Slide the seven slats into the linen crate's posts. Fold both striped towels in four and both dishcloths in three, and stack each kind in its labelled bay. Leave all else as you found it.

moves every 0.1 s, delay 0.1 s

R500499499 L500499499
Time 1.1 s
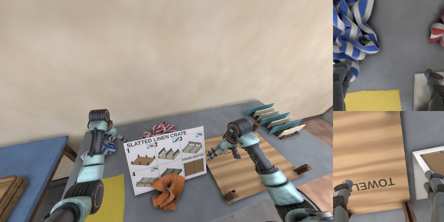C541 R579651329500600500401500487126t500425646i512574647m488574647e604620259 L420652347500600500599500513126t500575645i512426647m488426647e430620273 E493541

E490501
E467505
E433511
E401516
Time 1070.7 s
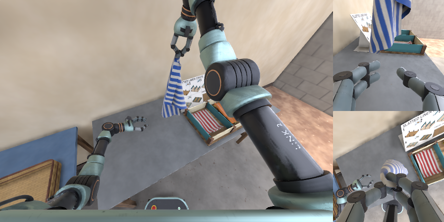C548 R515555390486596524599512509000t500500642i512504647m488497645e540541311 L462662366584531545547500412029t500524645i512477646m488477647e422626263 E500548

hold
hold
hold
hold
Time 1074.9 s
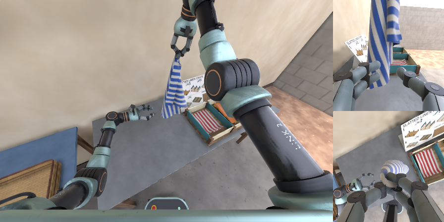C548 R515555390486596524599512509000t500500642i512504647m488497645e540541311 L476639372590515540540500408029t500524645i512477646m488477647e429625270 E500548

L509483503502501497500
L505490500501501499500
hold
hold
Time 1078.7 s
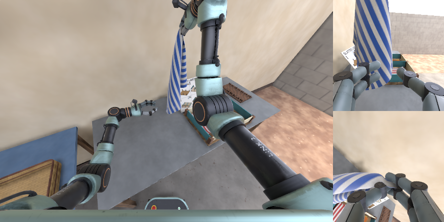C548 R519530403483550585527419552000t500501642i512502646m488497645e537567310 L481629374592509537537500407029t500524645i512477646m488477647e431624272 E500548

R501493501509490485500
R501494501509491485500
R501495501507491484500
R501494501506492483500
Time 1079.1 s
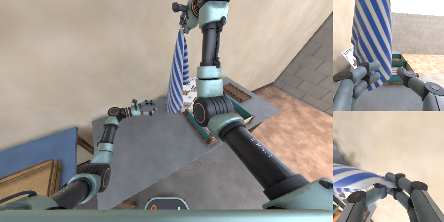C548 R520528405481543588501410544000t500501642i512502646m488497645e537569310 L481629374592509537537500407029t500524645i512477646m488477647e431624272 E500548

R501494500505493484500
R500496499503496490500
R500498499502498496500
hold
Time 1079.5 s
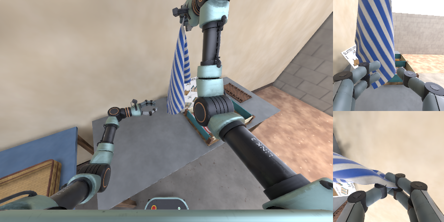C548 R520526406481541589478410537000t500501642i512502646m488498645e538568310 L481629374592509537537500407029t500524645i512477646m488477647e431624272 E500548

R501500498500500500500
R501499498
R500498499501498495500
R500496500504495488500
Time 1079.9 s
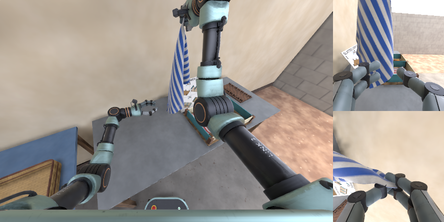C548 R520526406481540589477410536000t500501642i512502646m488498645e538568310 L481629374592509537537500407029t500524645i512477646m488477647e431624272 E500548

R501495500505493484500
R501495500505493482500
R501496500506493482500
R500496500506493482500
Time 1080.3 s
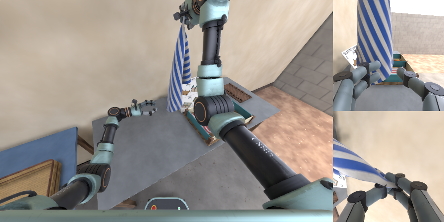C548 R520524406481539590456415528000t500501642i512502646m488498645e538568310 L481629374592509537537500407029t500524645i512477646m488477647e431624272 E500548

R500496500506493483500
R500496499505493483500
R501497499505492482500
R501497500506492482500
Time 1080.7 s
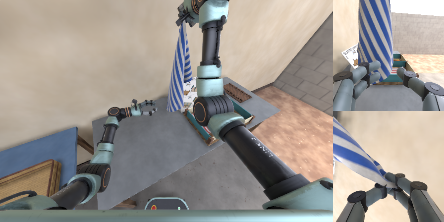C548 R520523407482536591434427516000t500502642i512502646m488498645e538568310 L481629374592509537537500407029t500524645i512477646m488477647e431624272 E500548

R501497500506493482500
R501498499505493482500
R500497499504493482500
R501498499504494481500
